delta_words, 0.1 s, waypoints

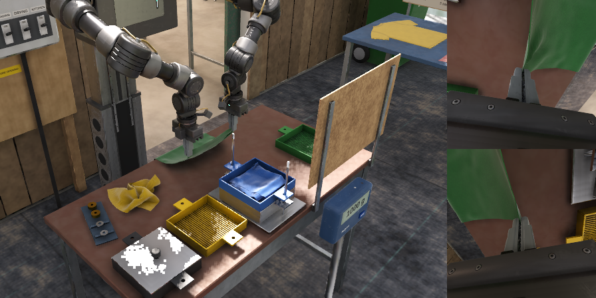R -118 936 1393, 0 100 0, 72 0 -70, 2. L 44 943 1584, 0 100 0, -72 0 70, 2. Base. Camera 1049, 0 55 83, 100 -1 0

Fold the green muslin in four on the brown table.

R right 2 near 2 tipaway 0 close 2 L right 2 down 1 near 2 tipaway 0 close 2 B499500500
